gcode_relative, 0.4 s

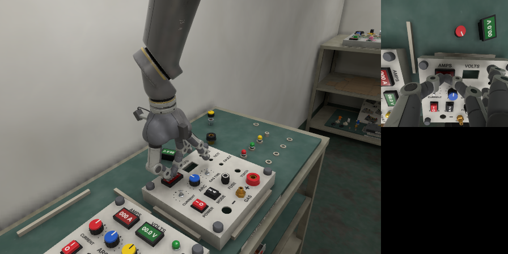R 583 154 87, 0 -2 -100, 0 -100 2, 0, tips 0 -11 174, 30 104 172, 0 6 177, -30 106 171. Base. Camera 179 510 501, 60 -65 -48, -75 -66 -5

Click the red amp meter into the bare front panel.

G91 G1 X8.6 Y-6.4 Z27.1 A-0.1 B0.0 C1.1 S0.0
M100 (thumb) 0.0 -13.0 3.0
M100 (index) 0.0 9.2 -6.4
M100 (middle) 0.0 17.4 5.4
M100 (ring) 0.0 3.8 -2.6
